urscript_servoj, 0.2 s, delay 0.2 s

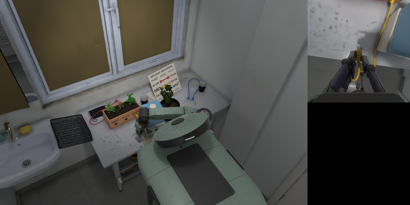R joints 74 108 -74 136 -77 79 -127, 593 10 127, 23 6 -97, 22 -97 0, 16. Torso joints 569. Base. Camera -354 375 1404, 64 -32 -70, -44 -90 0
servoj([1.2885, 1.8885, -1.2939, 2.3817, -1.3421, 1.3743, -2.2147])
rq_move(220)
set_torso([0.569])
set_base([0.000, 0.000, 0.0000])

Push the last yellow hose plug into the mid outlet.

servoj([1.6109, 1.8032, -1.3323, 2.4669, -1.4274, 1.3826, -2.2473])
rq_move(255)
set_base([0.000, 0.000, 0.0004])
